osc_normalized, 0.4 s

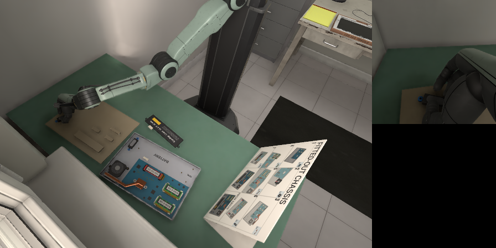R 766 -442 24, 49 -27 -83, -47 -88 0, 10, tips 22 36 129, 23 77 131, 8 53 89, -13 49 80. Base. Camera 991 291 836, -52 -24 -82, -51 86 7

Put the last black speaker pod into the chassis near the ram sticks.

[-0.002, -0.008, -0.071, -0.006, -0.009, 0.000, 0.83, 0.000, 0.000, 0.000, 0.000, 0.000, 0.000, 0.000, 0.000, 0.000, 0.000, 0.000, 0.000, 0.000, 0.000, 0.000]
